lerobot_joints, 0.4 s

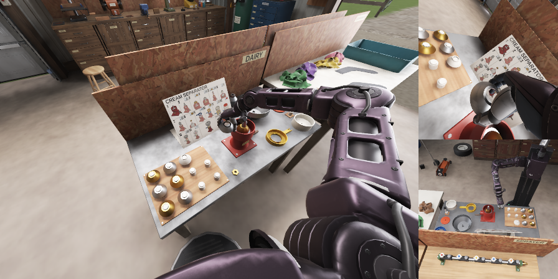R joints 98 57 -117 89 103 -38 -15, 540 -250 214, -6 -6 -100, 76 64 -9, 57, tips 12 5 105, 20 78 105, 5 71 105, -9 36 47, -18 35 42. Torso joints 695. Base. Head -18 50. Camera 124 -27 682, 61 -20 -77, -31 -95 0
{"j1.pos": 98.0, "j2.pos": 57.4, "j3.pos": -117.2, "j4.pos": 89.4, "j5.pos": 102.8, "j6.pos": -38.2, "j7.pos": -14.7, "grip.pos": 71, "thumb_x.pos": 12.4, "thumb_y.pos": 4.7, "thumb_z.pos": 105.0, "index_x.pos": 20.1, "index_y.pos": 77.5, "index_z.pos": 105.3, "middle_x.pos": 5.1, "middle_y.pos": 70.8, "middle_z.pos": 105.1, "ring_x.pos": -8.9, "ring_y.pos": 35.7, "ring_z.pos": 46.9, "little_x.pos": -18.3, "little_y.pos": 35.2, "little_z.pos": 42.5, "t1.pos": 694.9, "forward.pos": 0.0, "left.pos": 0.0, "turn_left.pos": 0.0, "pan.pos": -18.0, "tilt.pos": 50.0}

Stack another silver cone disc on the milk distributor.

{"j1.pos": 96.2, "j2.pos": 58.3, "j3.pos": -112.4, "j4.pos": 70.8, "j5.pos": 114.9, "j6.pos": -46.3, "j7.pos": -30.5, "grip.pos": 52, "thumb_x.pos": 13.6, "thumb_y.pos": 16.0, "thumb_z.pos": 104.7, "index_x.pos": 19.8, "index_y.pos": 70.0, "index_z.pos": 105.6, "middle_x.pos": 4.9, "middle_y.pos": 71.0, "middle_z.pos": 105.1, "ring_x.pos": -9.1, "ring_y.pos": 35.9, "ring_z.pos": 46.6, "little_x.pos": -17.9, "little_y.pos": 35.1, "little_z.pos": 42.4, "t1.pos": 692.7, "forward.pos": -0.1, "left.pos": 0.0, "turn_left.pos": 0.0, "pan.pos": -17.9, "tilt.pos": 50.0}
